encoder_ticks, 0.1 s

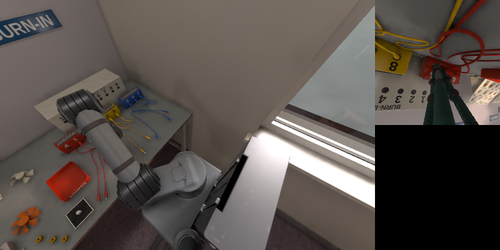R joints -54 67 50 125 134 62 -75, 680 127 47, 81 22 -55, -59 35 -73, 13. Torso joints 704. Base. Camera -18 110 728, 33 -47 -82, -82 -58 0
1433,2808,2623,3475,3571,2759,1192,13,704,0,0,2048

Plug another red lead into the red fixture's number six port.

1442,2792,2624,3459,3580,2741,1206,0,704,0,0,2048
